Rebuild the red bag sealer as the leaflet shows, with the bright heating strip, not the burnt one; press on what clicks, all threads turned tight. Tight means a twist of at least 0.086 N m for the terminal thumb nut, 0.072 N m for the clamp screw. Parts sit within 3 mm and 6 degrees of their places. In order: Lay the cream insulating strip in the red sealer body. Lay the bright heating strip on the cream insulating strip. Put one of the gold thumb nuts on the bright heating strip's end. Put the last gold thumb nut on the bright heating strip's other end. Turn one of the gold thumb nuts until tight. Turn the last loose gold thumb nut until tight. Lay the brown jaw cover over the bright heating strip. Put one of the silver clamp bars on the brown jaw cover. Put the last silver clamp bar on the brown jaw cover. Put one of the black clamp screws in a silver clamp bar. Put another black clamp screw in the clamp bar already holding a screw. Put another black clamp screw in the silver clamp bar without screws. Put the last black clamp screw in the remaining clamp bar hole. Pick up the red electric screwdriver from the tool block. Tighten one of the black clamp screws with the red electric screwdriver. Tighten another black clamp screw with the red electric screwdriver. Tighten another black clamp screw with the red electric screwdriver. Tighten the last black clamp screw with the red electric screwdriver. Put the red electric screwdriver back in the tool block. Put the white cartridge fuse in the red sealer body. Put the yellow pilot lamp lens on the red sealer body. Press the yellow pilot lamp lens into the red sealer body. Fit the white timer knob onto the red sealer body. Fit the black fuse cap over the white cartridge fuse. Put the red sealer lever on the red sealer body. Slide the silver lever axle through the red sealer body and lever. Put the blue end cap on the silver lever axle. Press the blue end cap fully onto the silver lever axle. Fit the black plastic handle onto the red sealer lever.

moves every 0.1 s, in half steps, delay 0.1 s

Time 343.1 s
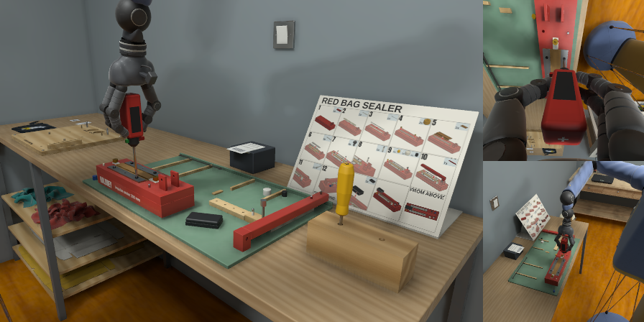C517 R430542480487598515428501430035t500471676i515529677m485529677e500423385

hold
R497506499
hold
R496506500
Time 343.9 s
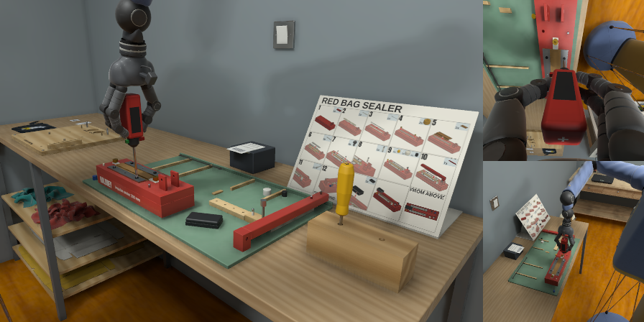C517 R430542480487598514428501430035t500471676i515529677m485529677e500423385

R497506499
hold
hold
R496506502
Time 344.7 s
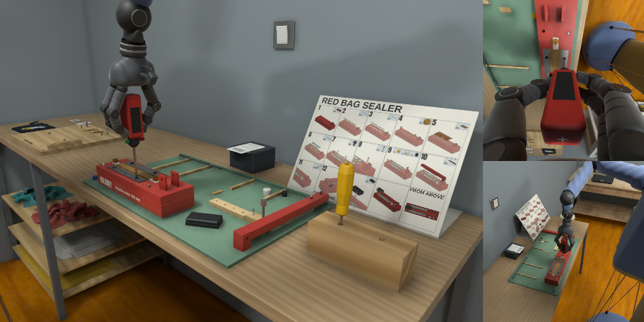C517 R430543480487598514429501430035t500471676i515529677m485529677e500423385

hold
hold
R496508500
hold
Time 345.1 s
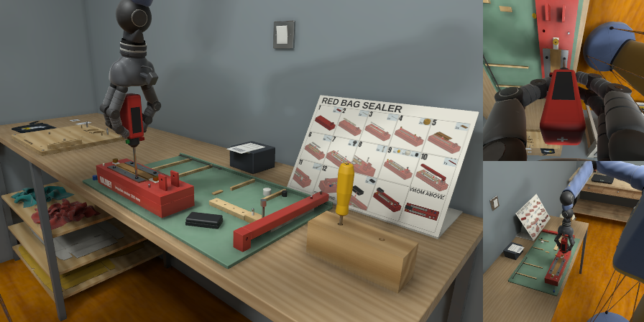C517 R430543480486598514430501429035t500471676i515529677m485530677e500423385

hold
hold
hold
hold
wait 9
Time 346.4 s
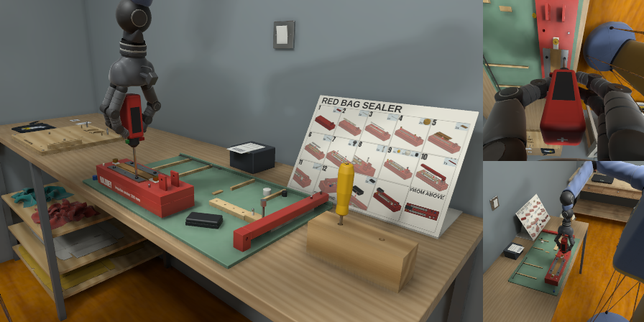C517 R430543480487598514429501429035t500471676i515529677m485529677e500423385

R496502500
R497498499
R497498499
R497498499500502500500
R496496500500494500500
R496494500500488500500
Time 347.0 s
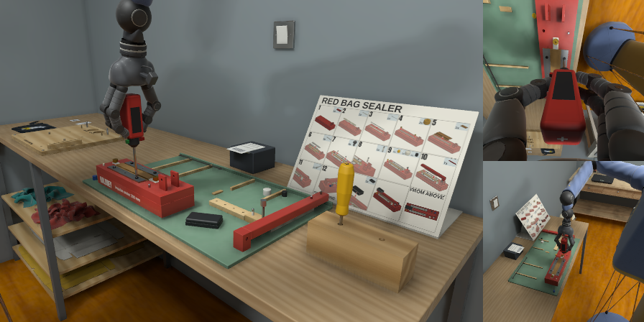C517 R430542480486598514430501428035t500471676i515529677m485529677e500423385

R496490500500490500500e501486497
R498484501e500484496
R496482502
R496482502500502500500
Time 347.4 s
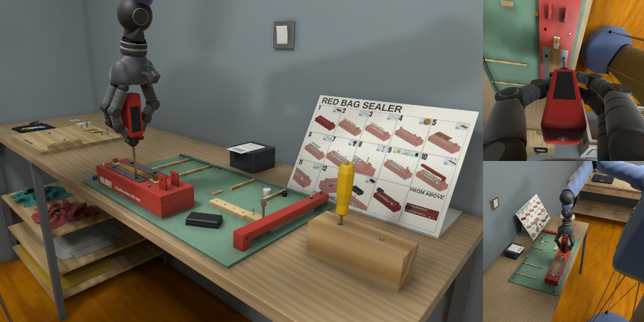C517 R430541480485598513435501424035t500471676i515529677m485529677e500420386

hold
R498492501
R498496501
hold
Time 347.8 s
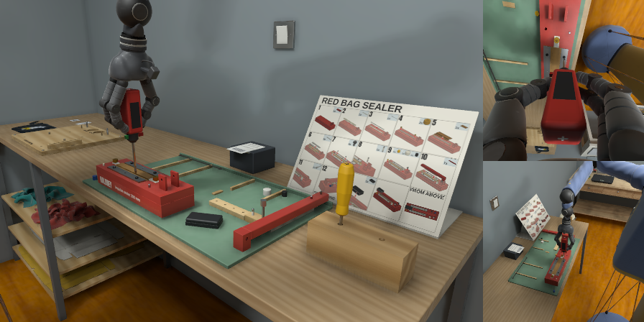C517 R429539480485598514434501425035t500471676i515529677m485529677e500420385

hold
hold
R497472499
R498448501
R496424502
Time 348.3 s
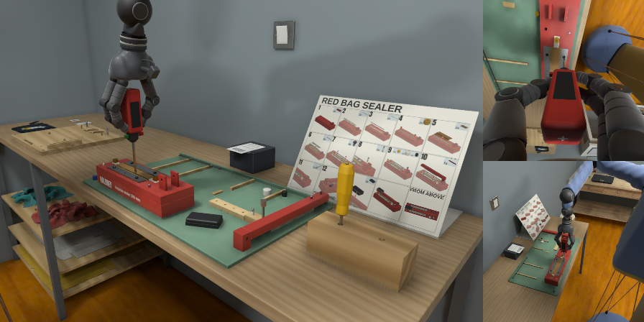C517 R430536480485598514434501425035t500471676i515529677m485529677e500417385

R498410501e496440486
R516402491e498430461
R534406478e496434438
R560432462
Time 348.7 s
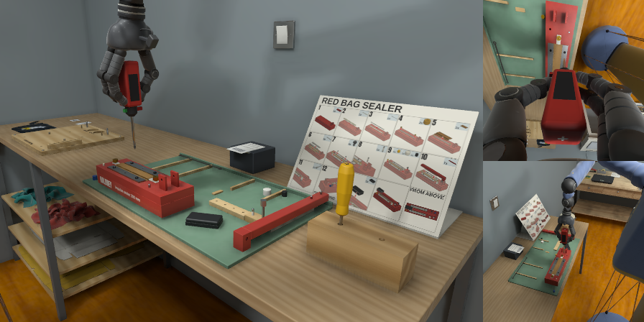C517 R432517478486598514434501425035t500471676i515529677m485529677e500402377

R581462450
R591482444500502500500
R591494444e492500399
R591496444e489502406
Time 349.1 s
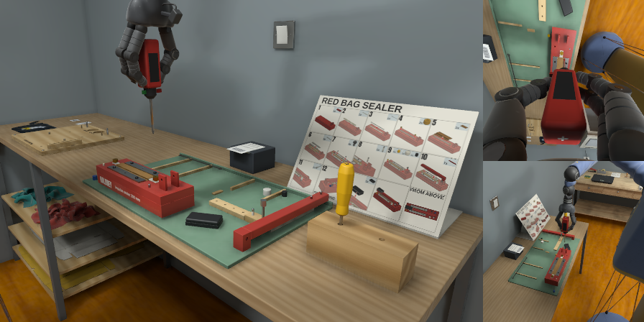C517 R450510467486598514433501425035t500471676i515529677m485529677e499400355

R593496447498502501500e487504414
R592496445e485506419
R591496444499502498500e483506424
R590496442e482504427
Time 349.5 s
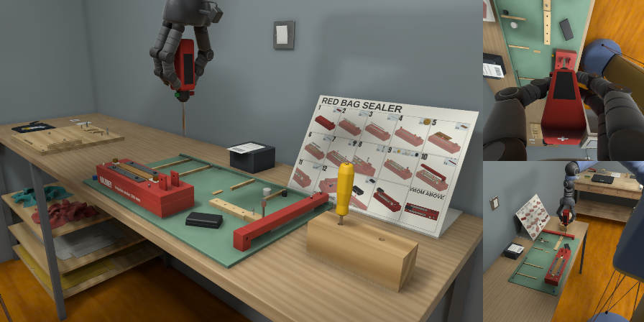C517 R471510455485598514433500426035t500471676i515529677m485529677e496401337

R590496442e482502436
R593494443499502498500
R593496443
R591496444499502498500
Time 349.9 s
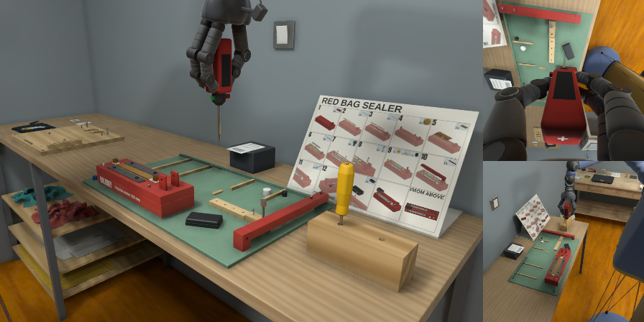C517 R492510442485598514432500427035t500471676i515529677m485529677e492402324

R591496444e486504460
R591496444499502498500e488496468
R591494444
R591494444499502498500
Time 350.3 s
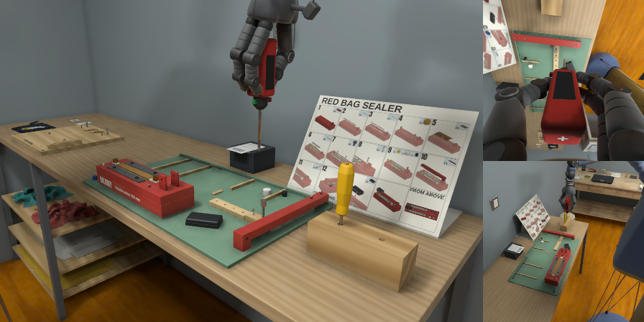C517 R513510430485598515431500427035t500471676i515529677m485529677e490402317

R592496445
R593496443
R591494444499502498500e500498500
R591494444e503496507
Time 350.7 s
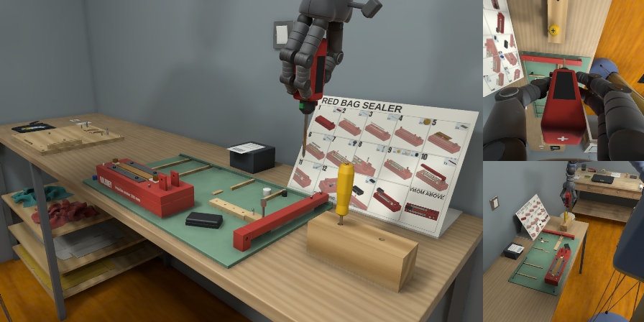C517 R534510417485598515431500428035t500471676i515529677m485529677e489403314

R592496445e507500515
R588510447e511506524
R579530451498502496500e514512531
R556558464
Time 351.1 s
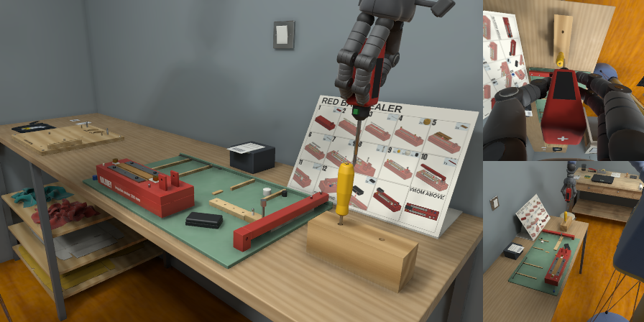C517 R554512405485598515430500429035t500471676i515529677m485529677e490403318

R533584476499502498500
R514590492
R500584500
R495566502
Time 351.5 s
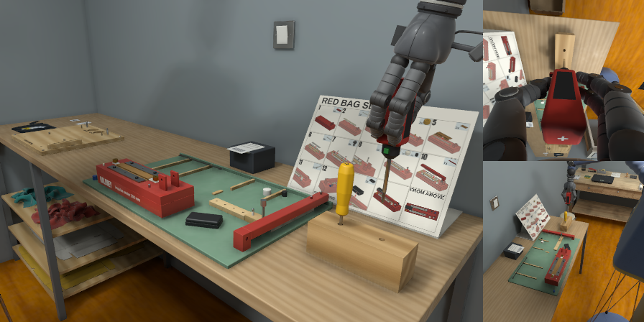C517 R562531401485598515429500429035t500471676i515529677m485529677e493412322

R494546501
R495522502
R495504502499502498500
hold
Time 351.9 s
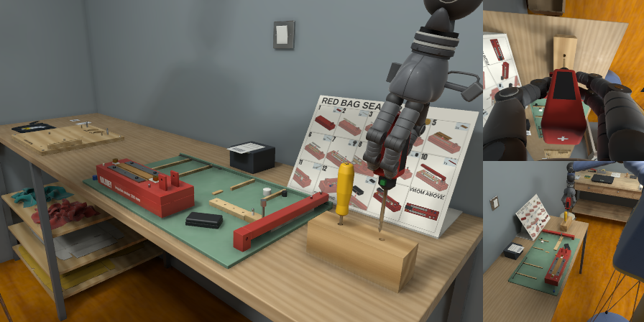C517 R562540401485598515429500429035t500471676i515529677m485529677e493415323

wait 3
R496494502
hold
hold
R498492501
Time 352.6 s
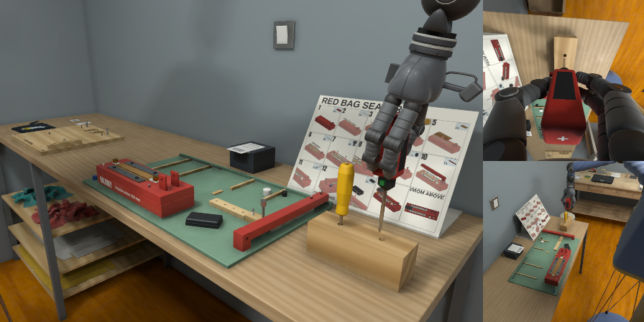C517 R562540401486598515429500430035t500471676i515529677m485529677e493415323

hold
hold
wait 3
R498502496
R500510491
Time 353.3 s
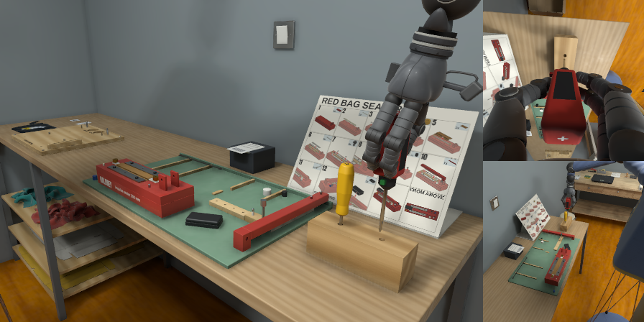C517 R562540401486598515429500430035t500471676i515529677m485529677e493415323

R499510492e505504511
R497506497
R496504502
R496508502
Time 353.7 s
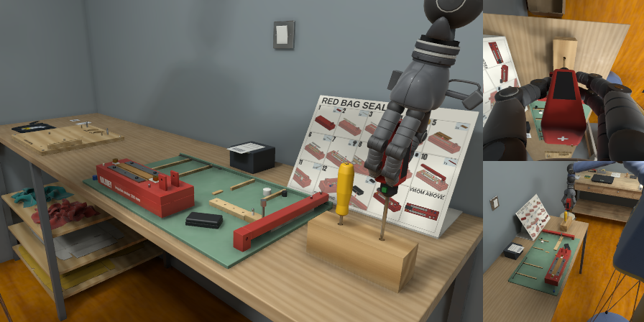C517 R562543400486598515429500430035t500471676i515529677m485529677e494416324

R496510502
R496510500
R496504500
hold
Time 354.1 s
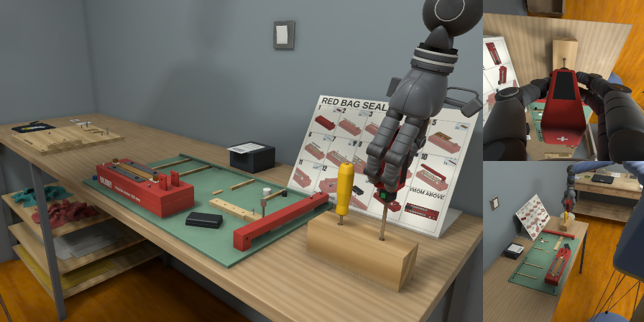C517 R562546400486598515429500430035t500471676i515529677m485529677e494417324

hold
R498498501
hold
hold
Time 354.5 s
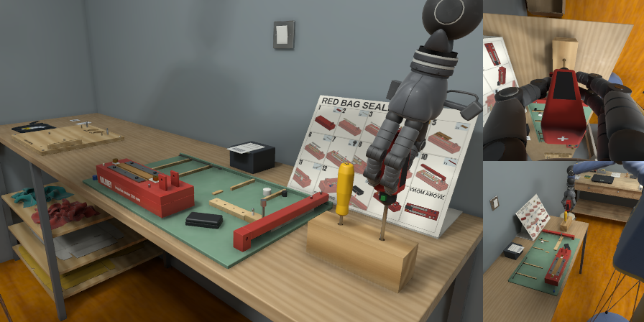C517 R562547400486598515429500430035t500471676i515529677m485529677e494417324

R498490501
R498490501
hold
R495494502
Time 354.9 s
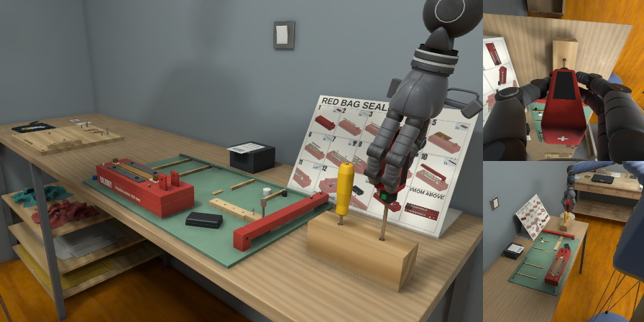C517 R563546400486598515429500430035t500471676i515529677m485529677e494417324

R495496502
hold
R496498500
hold
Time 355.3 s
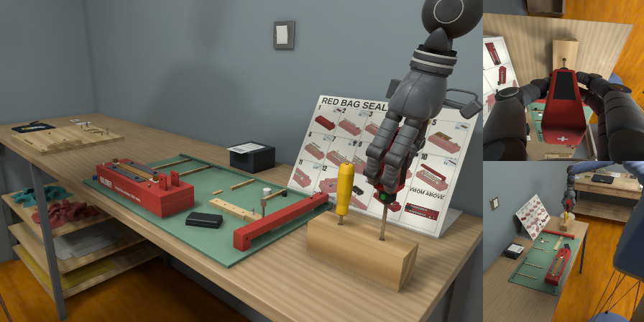C517 R562546400486598515429500430035t500471676i515529677m485529677e494417324

hold
R498494501
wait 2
R496500500
R496504500
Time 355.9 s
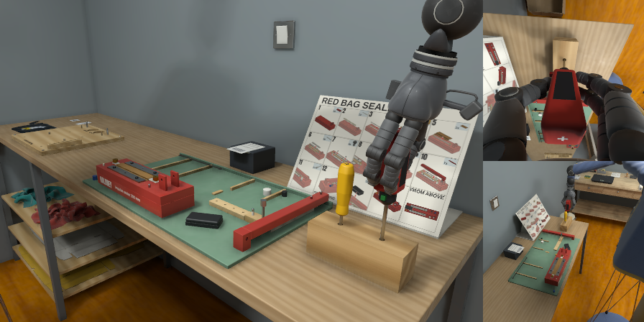C517 R562547400486598515429500430035t500471676i515529677m485529677e494418324

R496502500
R498498501
hold
hold
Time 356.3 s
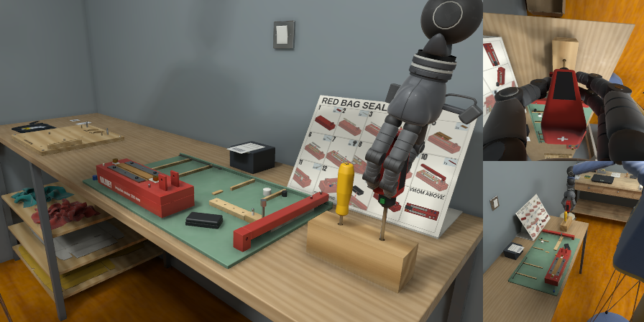C517 R562548400486598515429500430035t500471676i515529677m485529677e494418325

R496512500
R496528500
R496538500
R498534501
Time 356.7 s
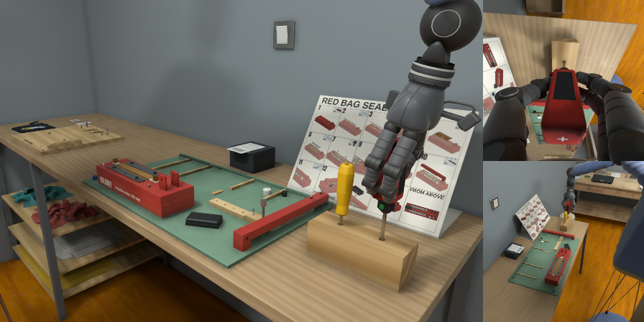C517 R562553400486598515429500430035t500471676i515529677m485529677e495421326

R496522500
R496508500
R496502500
R496502500
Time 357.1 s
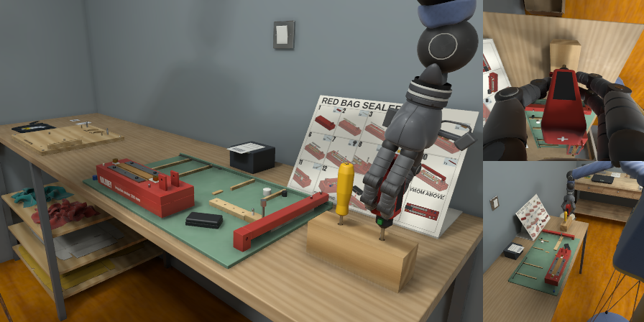C517 R562558400486598515429500430035t500471676i515529677m485529677e495424327

R498498501
R498496501
hold
hold
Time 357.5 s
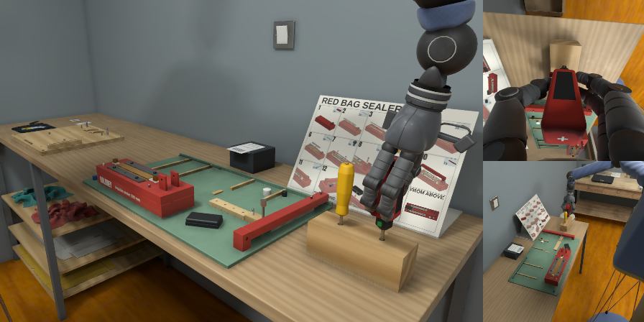C517 R562559400486598515429500430036t500471676i515529677m485529677e495424327

R496498500t500515495i500488497m500488497
Rt500501500i500499500m500499500
Rt500498500i500501500m500501500
Rt500498500i500503500m500503500
Rt500497500i500504500m500504500
Rt500492500i500508500m500508500
Rt500486500i500511500m500512500
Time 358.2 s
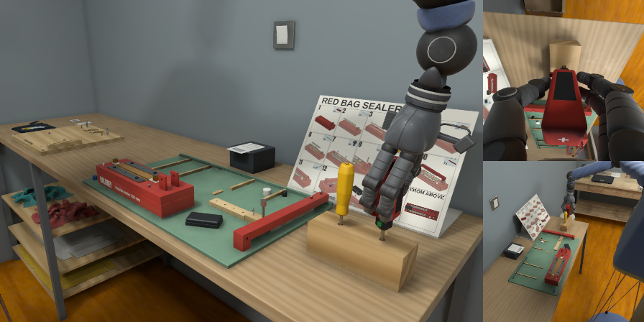C517 R562559400486598515429500430049t500464677i515536678m485536678e495424327

Rt500489500m500509500
Ri500506500
hold
R498486501
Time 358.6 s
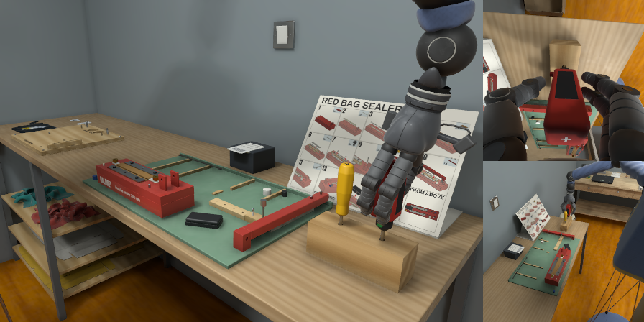C517 R562559400486598515429500430065t500455677i515543678m485543677e495424327

R498466501
R497446499
R496430500
R496422502
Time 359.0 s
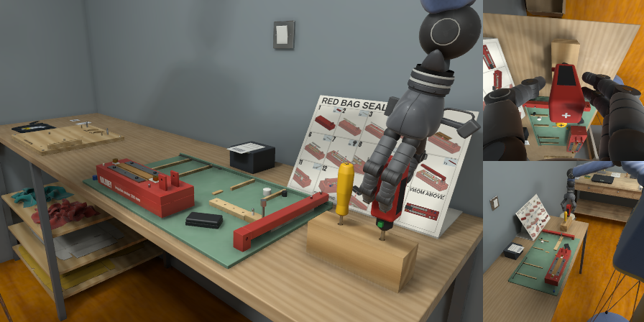C517 R562550400486598515429501430065t500455677i515543678m485543677e494420324

R497418503e500462500
R496422502
R498422501
R498438501
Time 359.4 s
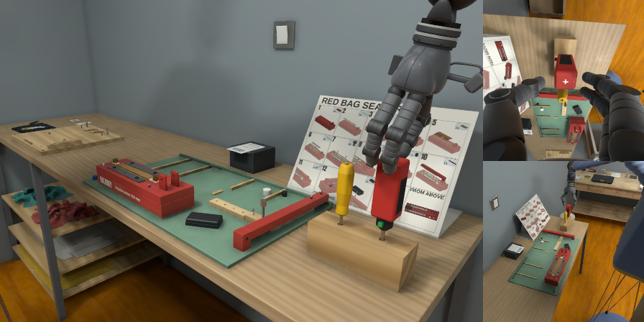C517 R562533400487598515429501430065t500455677i515543678m485543677e492411321

R496468500
hold
hold
hold
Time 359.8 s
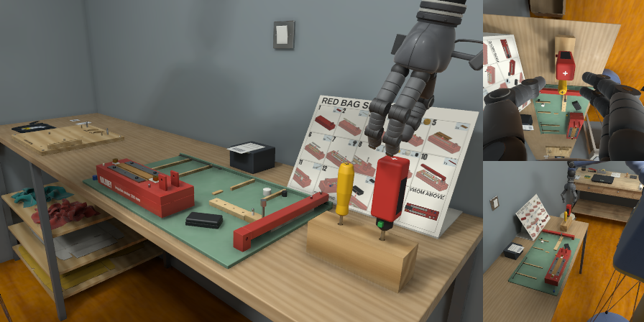C517 R562529400486598515429500430065t500455677i515543678m485543677e492410321

R479508516499500498500t500508500i500492500m500492500
R458520534498500496500t500512500i500488500m500489500
R443530548497500497500t500512500i500488500m500489500
R433536556496500495500t500512500i500488500m500489500
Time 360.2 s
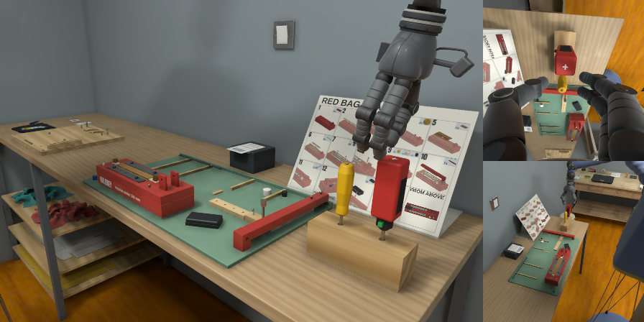C517 R555534406488598513429500430046t500465677i515534678m485534678e492412321

R427542562496500495500t500512500i500488500m500489500e508520523
R423544563496500495500t500512500i500488500m500489500e510520526
R426544564496500495500t500505500i500494500m500490500e512522532
R423544563496502495500t500505500i500495500m500496500e513522538
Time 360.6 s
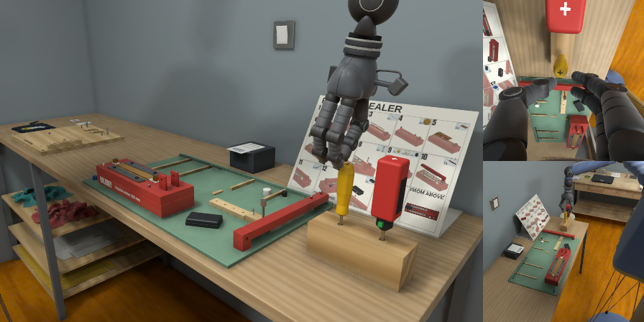C517 R540544419491599509429500430021t500478677i515521678m485522678e494415326

R421546564496502495500i500497500m500496500
R425542562496500495500t500506498i500496499m500498499
R423544563496500495500t500501500i500498500m500498500
R424544565496500495500t500505498i500496499m500497499
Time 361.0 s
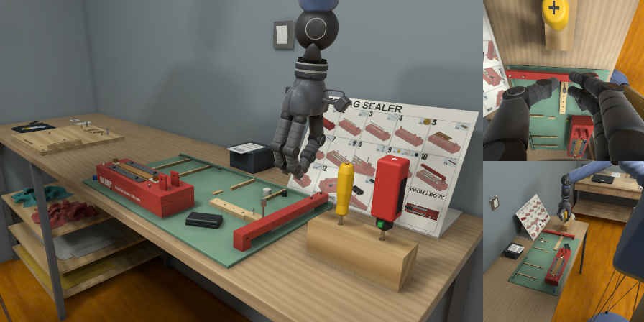C517 R523555433495600505428500431013t500482676i515518678m485518677e497420336

R426544564495500494500t500499501i500500501m500499501e514528566
R425544562495500494500t500503499i500498499m500499500e514526575
R433542556496500495500t500497501i500501501m500501501e510530566
R444542545497500497500t500498501e507530560
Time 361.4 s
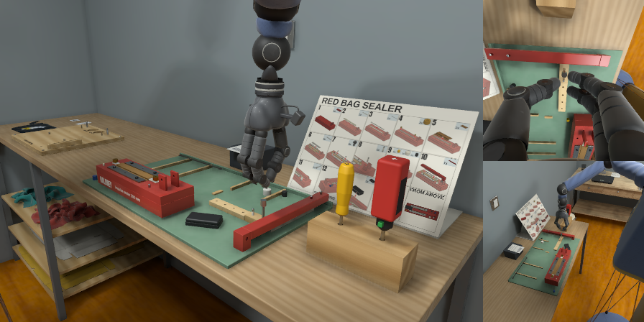C517 R508565446499600501428500431011t500483676i515516677m485517678e500426351

R462540528e504530542
R480534514499500498500
R491520504
hold
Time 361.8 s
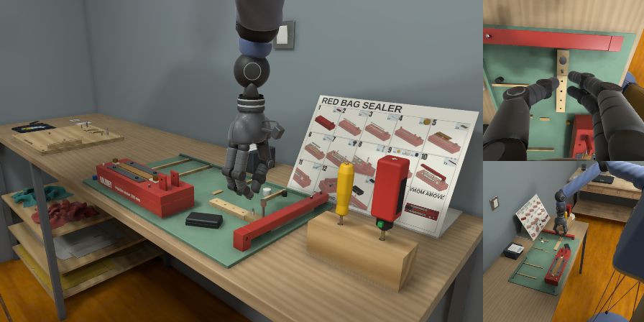C517 R503573450500600500428500431014t500481677i515517678m485518678e500431357

R498496501
hold
hold
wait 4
R498508501
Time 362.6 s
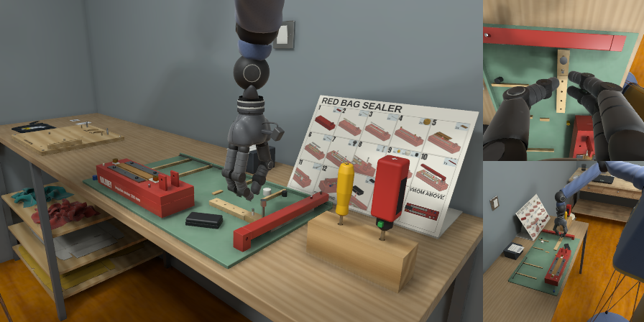C517 R503573450500600500428500431014t500481677i515517678m485518678e500431357

R499520503
R499532503
R498536501
R497532499
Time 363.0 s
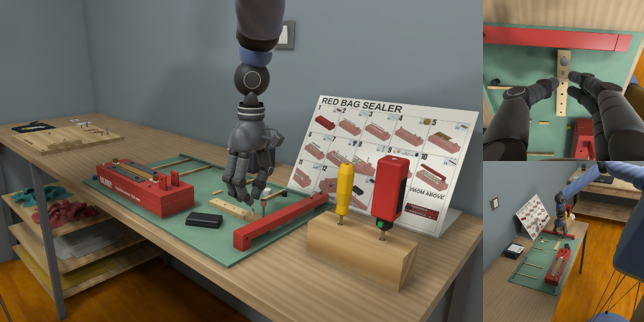C517 R504578450500600500428500431014t500481677i515517678m485518678e500435359

R496522500
R498514501
R498508501
hold
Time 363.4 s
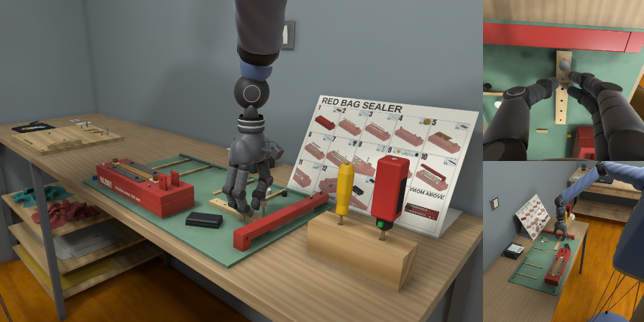C517 R504584450500600500428500431014t500481677i515517678m485518678e500438360

hold
Rt500505500i500495500m500496500
Ri500494500m500495500
Rt500506500i500494500m500495500
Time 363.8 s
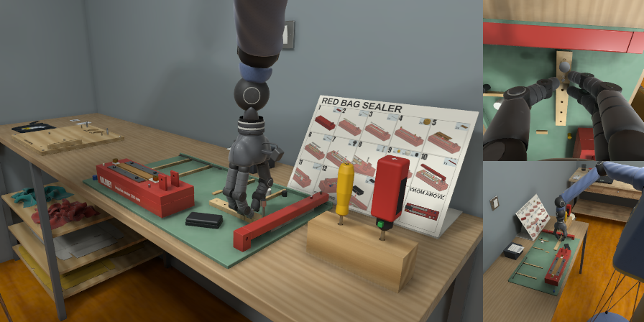C517 R504584450500600500428500431008t500484677i515515679m485515678e500438360

Rt500505500i500499499m500495500
Rt500505500i500499499m500495500
Rt500501500m500495500
Rt500502499i500497499m500499500
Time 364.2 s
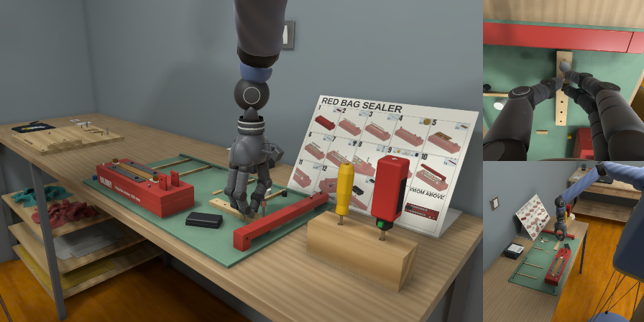C517 R504584451500600500428500431002t500487678i515515679m485510678e500438360

Rt500504498i500495498m500499499
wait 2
R498490501
R498484501
R496480500
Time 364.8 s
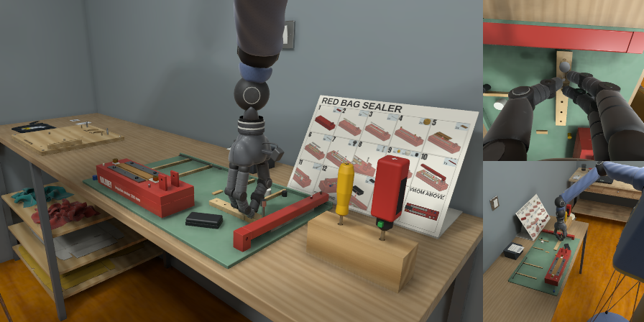C517 R504583451500600500428500431000t500489676i515513678m485509677e500437359

R496480500
R498480501
R499478503
R496464502e502482499
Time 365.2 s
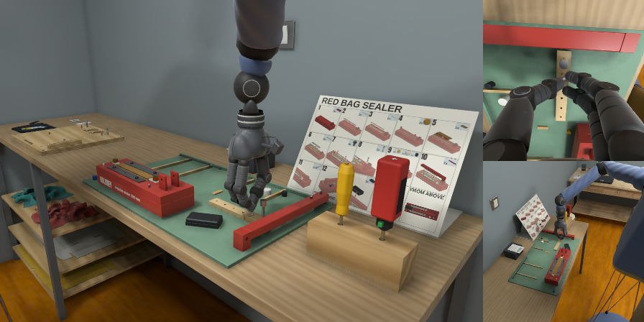C517 R504579450500600500428500431000t500490676i515512678m485509677e500435358

R491450504500502500500e502474495
R469446518500506500500e502476505
R444454532498512501500
R426466544498514501500
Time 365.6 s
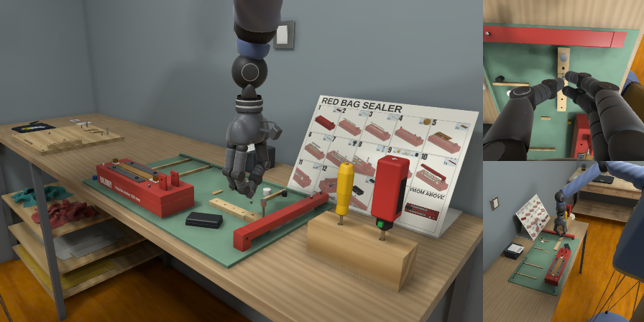C517 R498569454500600501425501434000t500490676i515512678m485509677e501429360

R418476552498514501500
R415482554500516500500
R414486552500516500500e501508555
R413486550498516501500e500506559
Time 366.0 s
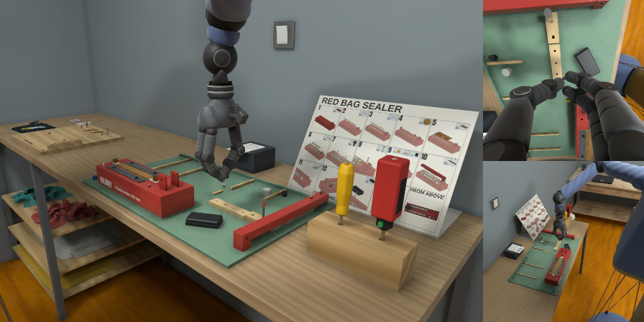C517 R482565464500600500418501442000t500490676i515512678m485509677e501431371

R414484552498516501500e497510567
R414484552500514500500e496512563
R416486551500514500500e494512564
R424492545498514501500e493512562
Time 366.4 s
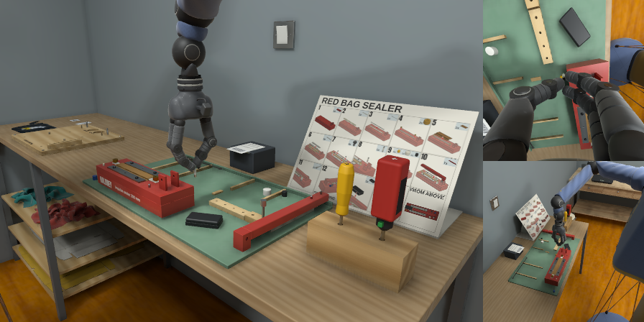C517 R464562475500600500412501452000t500490676i515512678m485509677e500433386

R438498537500512500500
R458512523
R479522512501504502500
R491516504
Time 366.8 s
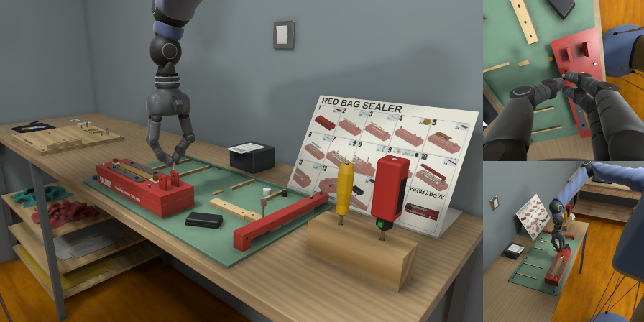C517 R452564482500600500409500458000t500490676i515512678m485509677e498436394

R496504500500500500500
hold
hold
hold
